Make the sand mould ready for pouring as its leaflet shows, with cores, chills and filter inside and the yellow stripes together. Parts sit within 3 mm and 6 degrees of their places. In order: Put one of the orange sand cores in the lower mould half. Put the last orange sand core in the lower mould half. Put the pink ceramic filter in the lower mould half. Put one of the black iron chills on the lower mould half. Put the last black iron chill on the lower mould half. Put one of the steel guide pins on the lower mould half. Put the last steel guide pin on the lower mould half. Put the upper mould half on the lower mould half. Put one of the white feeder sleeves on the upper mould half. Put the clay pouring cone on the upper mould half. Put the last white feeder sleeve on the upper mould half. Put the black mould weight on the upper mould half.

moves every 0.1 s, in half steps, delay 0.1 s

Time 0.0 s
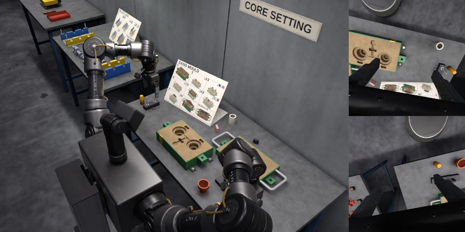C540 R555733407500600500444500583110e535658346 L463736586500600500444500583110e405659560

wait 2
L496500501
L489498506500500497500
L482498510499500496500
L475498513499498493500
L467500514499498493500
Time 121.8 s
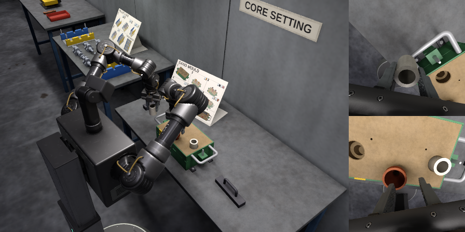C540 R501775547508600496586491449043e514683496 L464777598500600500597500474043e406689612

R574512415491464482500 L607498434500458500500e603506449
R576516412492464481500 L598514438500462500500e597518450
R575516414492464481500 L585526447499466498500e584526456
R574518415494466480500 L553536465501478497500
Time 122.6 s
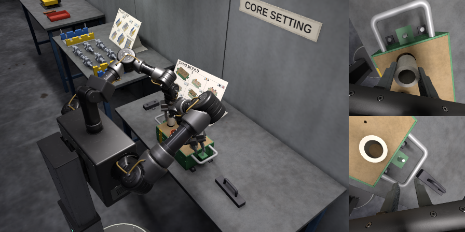C540 R529781515535594498594465493031e528677476 L489783583500600500600500508043e433694599

R575516414500464478500
R574516415501466480500
R573518418504466481500e563540392
R571518419504466481500e568560371
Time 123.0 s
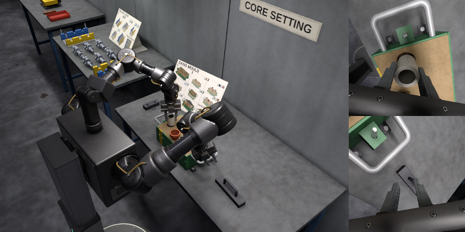C540 R543784499546588508587453515031e537679462 L489783582500600500600500508043e433694600

R571520422506464479500e563570353
R565526428507464481500e552582339
R557532438508466483500e541606319
R540538455506472484500e527620338 L498500501
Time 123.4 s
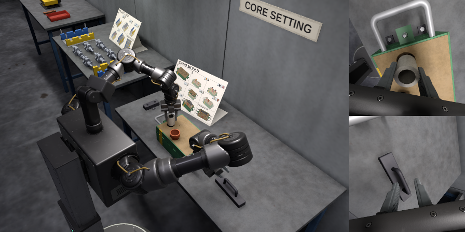C540 R556788485553582523575442532031e548691435 L489783582500600500600500508043e433694600

R525536472506478487500e510608378
R511524488503486491500e501568430
hold
hold
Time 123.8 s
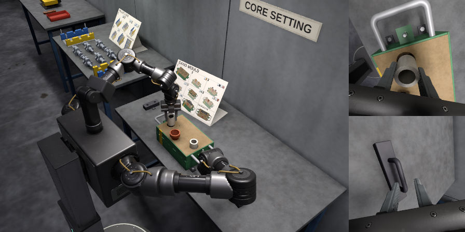C540 R561794480555577533566436539031e552710411 L489783582500600500600500508043e433694600

R499498503
hold
hold
L499502498
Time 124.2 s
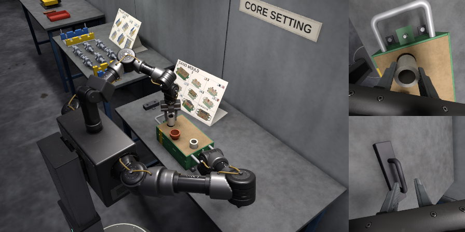C540 R561794480555577533566436539031e552711410 L489783583500600500600500508043e433694600

L497506499
L497510499
L497512499
L500512500
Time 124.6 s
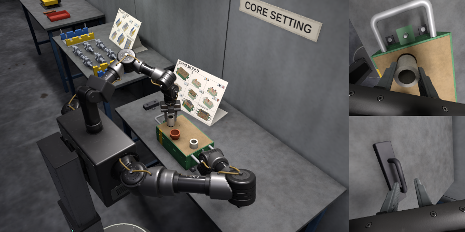C540 R561794480555577533566436539031e552711410 L489784583500600500600500508043e433695600

L500512500
L500512500
L499514498
L499514498
